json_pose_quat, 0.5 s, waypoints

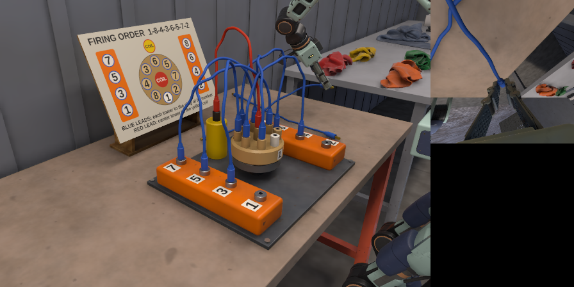R 478 -195 929, -30 -55 -78, 75 -64 16, 16. Base. Camera -32 1007 1311, 58 -68 -45, -76 -65 0
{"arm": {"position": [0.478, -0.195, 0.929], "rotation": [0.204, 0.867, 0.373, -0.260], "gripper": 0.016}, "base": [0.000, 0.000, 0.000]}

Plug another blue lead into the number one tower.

{"arm": {"position": [0.372, -0.119, 0.951], "rotation": [0.125, 0.961, 0.098, -0.228], "gripper": 0.000}}
